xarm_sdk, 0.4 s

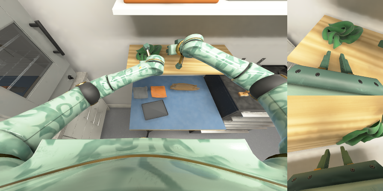R 635 -170 1229, 79 17 -59, -21 98 1, 34. L 566 -26 1184, 79 10 -61, 12 -99 0, 29. Base. Head 0 58. Camera 86 0 1584, 53 0 -85, 0 -100 0
right.set_servo_cartesian([634.9, -170.0, 1229.1, 179.4, 53.7, -168.7])
right.set_gripper_position(266)
left.set_servo_cartesian([566.4, -26.1, 1183.6, -179.9, -52.7, 7.0])
left.set_gripper_position(226)
base.move(0.0, 0.0, 0.0)
head.move(-0.1, 58.0)

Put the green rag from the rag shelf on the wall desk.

right.set_servo_cartesian([635.0, -169.9, 1229.2, 179.4, 53.8, -168.8])
left.set_servo_cartesian([580.2, -20.8, 1176.7, -180.2, -47.9, 6.2])
left.set_gripper_position(203)
base.move(0.0, 0.2, 0.0)
